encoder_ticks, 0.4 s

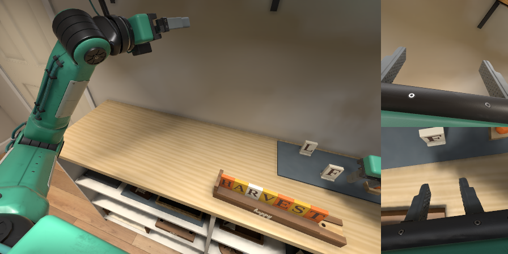R joints 99 67 -104 116 -104 71 50, 572 -343 140, 33 1 -95, 5 -100 0, 43. L joints 56 51 -15 131 48 -70 -127, 577 259 494, 93 -35 -7, -31 -90 32, 110. Torso joints 656. Base. Camera 134 30 595, 70 27 -66, 35 -94 0
3177,2808,866,3371,864,2854,2614,43,2685,2626,1879,3543,2598,1251,604,110,656,0,0,2048

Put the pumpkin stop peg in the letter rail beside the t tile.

3167,2780,876,3329,838,2906,2798,46,2685,2626,1879,3543,2598,1251,604,110,656,0,0,2048
